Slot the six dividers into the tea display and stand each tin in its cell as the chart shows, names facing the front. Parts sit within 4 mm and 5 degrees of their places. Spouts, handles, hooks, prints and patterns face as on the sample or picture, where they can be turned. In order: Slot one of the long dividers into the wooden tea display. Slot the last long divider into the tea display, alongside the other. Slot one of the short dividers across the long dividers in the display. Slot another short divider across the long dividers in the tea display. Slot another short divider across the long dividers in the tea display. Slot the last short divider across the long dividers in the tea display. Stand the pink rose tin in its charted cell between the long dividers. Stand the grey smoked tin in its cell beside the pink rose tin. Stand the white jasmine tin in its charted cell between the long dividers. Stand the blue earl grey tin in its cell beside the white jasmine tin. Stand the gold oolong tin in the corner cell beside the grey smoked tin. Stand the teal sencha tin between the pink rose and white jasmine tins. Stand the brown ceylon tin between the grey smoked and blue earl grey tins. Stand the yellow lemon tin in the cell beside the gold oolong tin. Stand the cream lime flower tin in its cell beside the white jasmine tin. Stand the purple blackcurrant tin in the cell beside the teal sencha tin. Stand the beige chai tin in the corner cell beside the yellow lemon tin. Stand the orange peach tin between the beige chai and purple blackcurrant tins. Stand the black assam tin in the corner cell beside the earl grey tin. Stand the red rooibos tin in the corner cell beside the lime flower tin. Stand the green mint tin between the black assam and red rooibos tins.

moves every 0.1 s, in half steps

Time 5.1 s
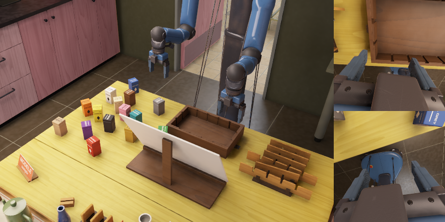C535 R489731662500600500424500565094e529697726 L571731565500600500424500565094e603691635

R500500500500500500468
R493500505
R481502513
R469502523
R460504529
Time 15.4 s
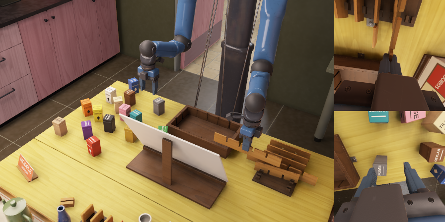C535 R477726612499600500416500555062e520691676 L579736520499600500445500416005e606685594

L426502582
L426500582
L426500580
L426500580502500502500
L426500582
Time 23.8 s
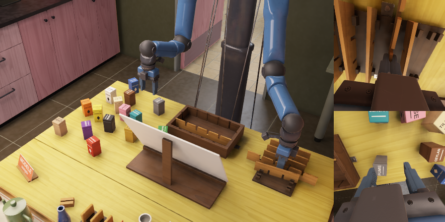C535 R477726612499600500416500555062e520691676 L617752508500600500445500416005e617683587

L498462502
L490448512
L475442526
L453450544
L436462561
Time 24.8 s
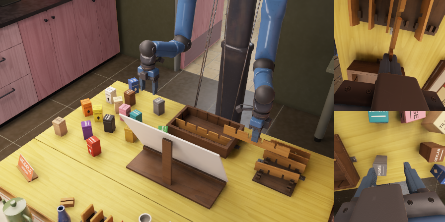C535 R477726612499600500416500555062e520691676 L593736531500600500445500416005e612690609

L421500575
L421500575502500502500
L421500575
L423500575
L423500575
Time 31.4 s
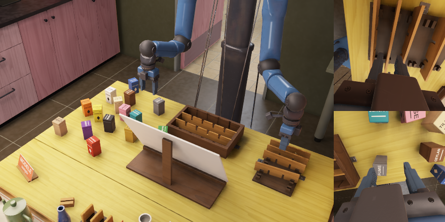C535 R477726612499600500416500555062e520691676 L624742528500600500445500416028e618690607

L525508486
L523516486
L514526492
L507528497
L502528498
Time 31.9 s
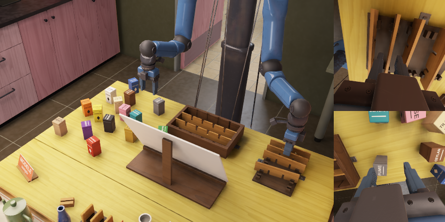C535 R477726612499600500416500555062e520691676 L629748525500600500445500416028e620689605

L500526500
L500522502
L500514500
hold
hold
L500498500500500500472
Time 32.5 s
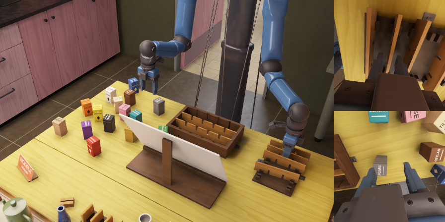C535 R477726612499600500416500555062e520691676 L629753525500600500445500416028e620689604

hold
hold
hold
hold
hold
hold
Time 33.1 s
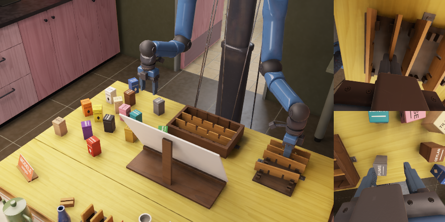C535 R477726612499600500416500555062e520691676 L629752525500600500445500416005e620689604

hold
L500496502
L500480502
L498462502500502500500
L484446507500512500500
L466442516502524500500
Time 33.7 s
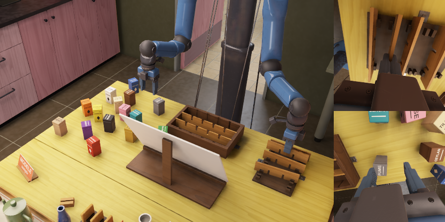C535 R477726612499600500416500555062e520691676 L627745526500600500442500418005e619690606

L444452530502532500500
L423464543502536502500
L414478549502538502500
L412490549502538502500
L410496548502538500500
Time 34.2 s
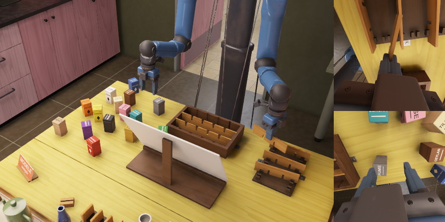C535 R477726612499600500416500555062e520691676 L608736537500600501419500442005e616691615

L410498548502538500500
L410500548502538502500
L410502548502538502500
L408502548502538502500
L408500548502538502500
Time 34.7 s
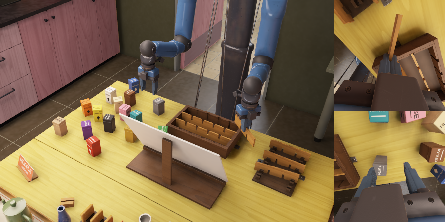C535 R477726612499600500416500555062e520691676 L583736551500600502403501475005e615692621

L408500548502538502500
L408500548502538500500
L408502548502538500500
L408502548502538502500
L408500548502536502500
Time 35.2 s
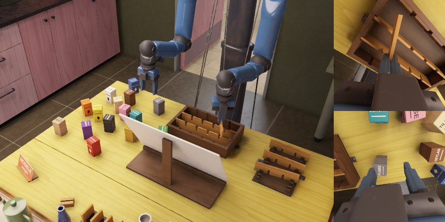C535 R477726612499600500416500555062e520691676 L558736564501600502401501511005e611692621

L408500548502536500500
L408500548502538500500
L410500546502538502500
L419500542502534502500
L430500536502528500500
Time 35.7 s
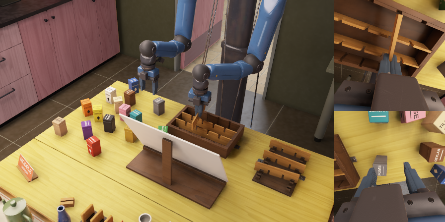C535 R477726612499600500416500555062e520691676 L535736577502600503410500544005e601690617

L448502527502522500500
L466504518500514500500
L482504509500508500500
hold
hold
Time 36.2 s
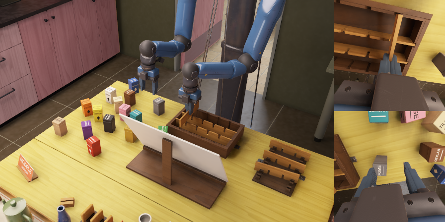C535 R477726612499600500416500555062e520691676 L526737582503600503416500555005e595689616

hold
hold
L500508502
L500518502
L500516498
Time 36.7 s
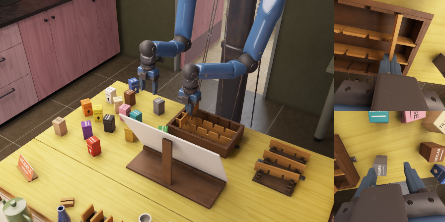C535 R477726612499600500416500555062e520691676 L526739582503600503416500554005e596689616

L499510496
L498508498
L500512500
L502520502498500502500
L502528502495500503500
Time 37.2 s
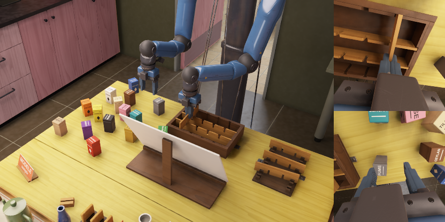C535 R477726612499600500416500555062e520691676 L526743582502600502416500554005e596689616

L502536502495500503500
L502536502
L502532502500500502500
L502526502
L502516502
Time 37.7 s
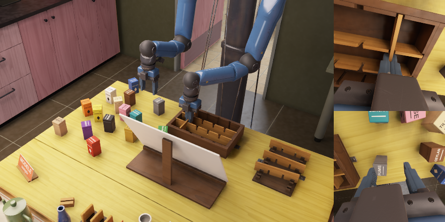C535 R477726612499600500416500555062e520691676 L526751582500600500416500554005e598690617

L500508502500500500513
hold
hold
hold
L500500500
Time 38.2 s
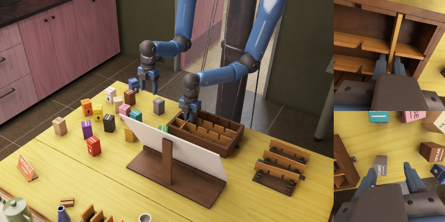C535 R477726612499600500416500555062e520691676 L526752582500600500416500554018e598690617

hold
hold
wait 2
L500486500
L500472500
L502458500
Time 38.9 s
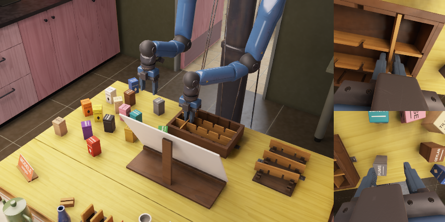C535 R477726612499600500416500555062e520691676 L526749582500600500416500554018e598690617

L507454497500504500510
L522466480500512500500
L544482461500520498500
L561492444500528500500
L573498434500534500500
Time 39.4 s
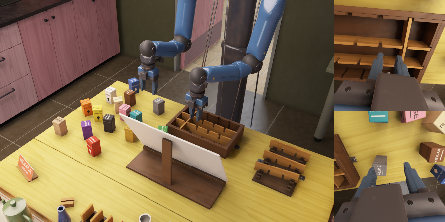C535 R477726612500600500416500555062e520691676 L535741574500600500425500566028e602690617

L578500431500534500500
L578500431500534500500
L576500431498536498500
L576500431498536498500
L578500431498536500500
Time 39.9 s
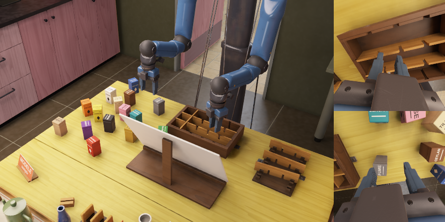C535 R477726612499600500416500555062e520691676 L556741555500600501451499587028e607691615

L578500431498536500500
L578500429498534498500
L578500429500534498500
L576500429500536500500
L576500429498536500500
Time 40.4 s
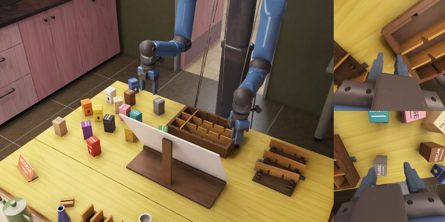C535 R477726612499600500416500555062e520691676 L577741535500600501482499598028e609690608

L576498429498534500500
L578498431498536498500
L578500431498536498500
L578500429500536500500
L576498431500534500500
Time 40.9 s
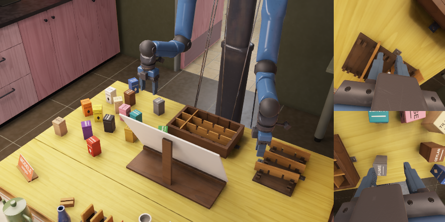C535 R477726612499600500416500555062e520691676 L598741516500600501516499599028e611686594

L573498434498532500500
L564498441498530500500
L554500451498526498500
L541502465498520498500
L527504476498514500500
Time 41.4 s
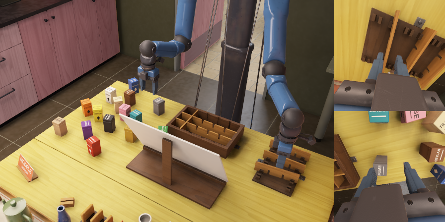C535 R477726612499600500416500555062e520691676 L614742501500600500541500591028e616680581

L512504488
L505502497500502500500
hold
hold
L487502506
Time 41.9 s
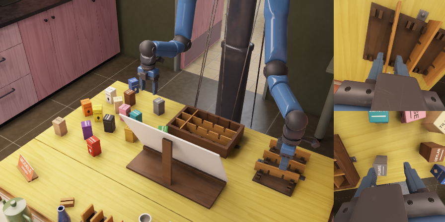C535 R477726612499600500416500555062e520691676 L616742499500600500544500590028e617679579

L475508512
L477516512
L484524507
L491528502
L498530500
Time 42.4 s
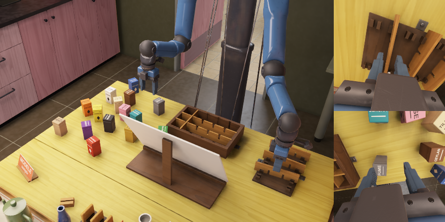C535 R477726612499600500416500555062e520691676 L611747501500600500544500590028e615680581

L502528500
L502524500
L500512500
hold
hold
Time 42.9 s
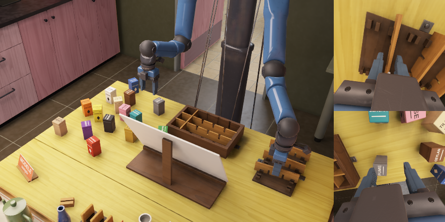C535 R477726612499600500416500555062e520691676 L611752501500600500544500590028e615679580

L500500502500500500472
hold
hold
hold
hold
hold
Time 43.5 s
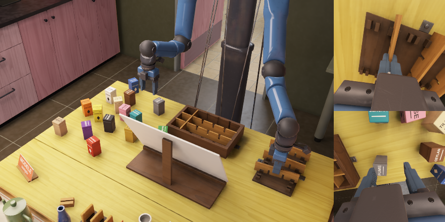C535 R477726612499600500416500555062e520691676 L611752501500600500544500590005e615679580

hold
hold
L500488500
L500470500
L495446507500494500500
L483428517500482502500
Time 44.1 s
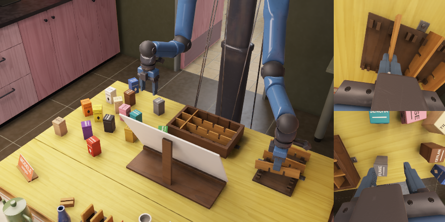C535 R477726611499600500416500555062e520691676 L611748502502600500543500590005e614680582

L463434536500468502500
L445446555500462502500
L435472567502462500500
L430486568502460500500
L428496568502460500500
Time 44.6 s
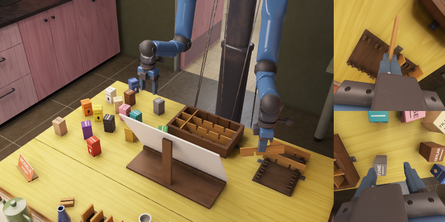C535 R477726612499600500416500555062e520691676 L594736518501600499507501600005e611686594

L428500570502462500500
L428500572502462500500
L430500572500462500500
L430500572500462498500
L427502574504464501500
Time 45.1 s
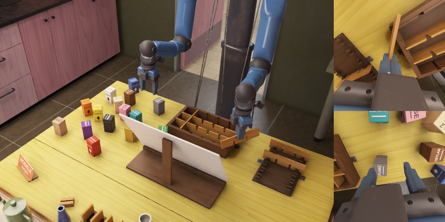C535 R477726612499600500416500555062e520691676 L575736537502600499470502596005e608690608

L428504572504464501500
L428504570504462499500
L430504570504462499500
L430504572504464499500
L430504572505464497500
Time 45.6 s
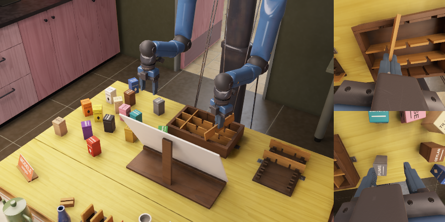C535 R477726612499600500416500555062e520691676 L556735556502600500439501579005e607691615

L430504572505464497500
L433506567504466499500
L438506560504468499500
L450508550506474499500
L464510538506482499500
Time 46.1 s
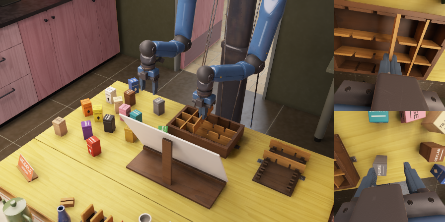C535 R477726612499600500416500555062e520691676 L540736572503600503418501558005e603691617

L478508520504488501500
hold
L500500502
hold
L500500500
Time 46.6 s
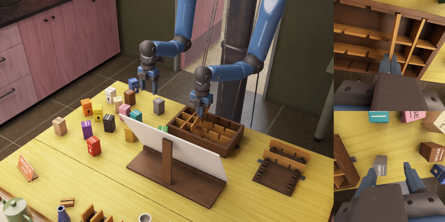C535 R477726612499600500416500555062e520691676 L538737574502600504416500554005e602690617

L500506500
L500516498498498500500
L500520498
L498514498
L498512498
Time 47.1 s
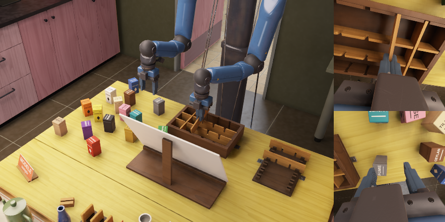C535 R477726612499600500416500555062e520691676 L538740574502600503416500554005e603690617

L498514498
L500518500
L502526502498500502500
L502532502495500503500
L502538502
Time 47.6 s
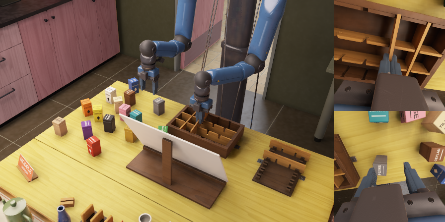C535 R478726612499600499416500555062e520691676 L538744574500600500416500554005e604691618

L504548503500500502500
L504554503500500500500
L504560503
L495504493
hold
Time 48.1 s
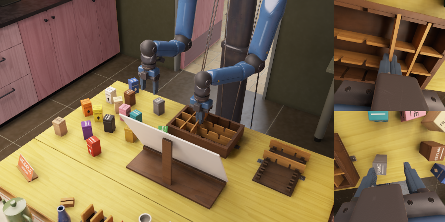C535 R478726613499600500416500555062e520691676 L538744573500600500416500554005e604691618

L493504493500500500500
hold
R500500500
hold
L497502495
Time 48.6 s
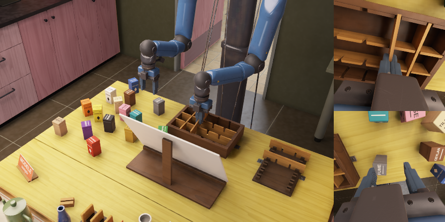C535 R477726612499600499416500555062e520691676 L538745573500600500416500554005e603691618

hold
L498500498
L498498498
L498496498498500502500
L498492498493502505500
L500486498488502508500
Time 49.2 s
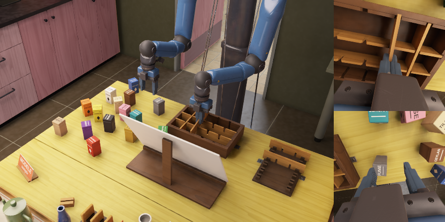C535 R477726612499600500416500555062e520691676 L538744573499600499416500554005e605691618

L500484498486502510500
L498484500486500508500
L498486500489500506500
L498490498491500504500
L500494498495500503500
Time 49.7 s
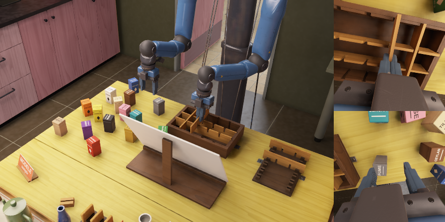C535 R477726612499600500416500555062e520691676 L538741573493599488416500555005e609692622

hold
hold
L498506500
L498514500
L500520500498500502500
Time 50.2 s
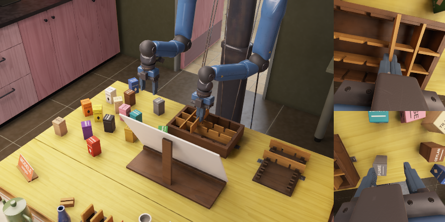C535 R477726612499600500416500555062e520691676 L538742573492599487416500555005e610692622

L500522500
L500524500497500504500
L502524500495500503500
hold
L500508500
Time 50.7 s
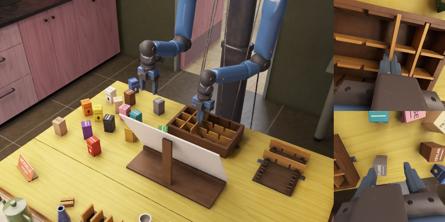C535 R477726612499600500416500555062e520691676 L538747573490598484416500555005e612692624

hold
hold
L500512500
L502520500
L502524500
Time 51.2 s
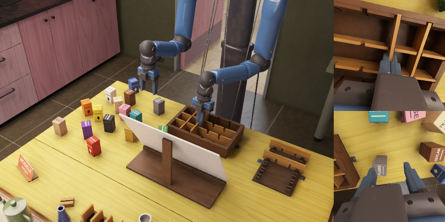C535 R477726612499600500416500555062e520691676 L538749573490598484416500555005e612692624

L500522500
L500516500
L500510500500500500513
hold
L500504500
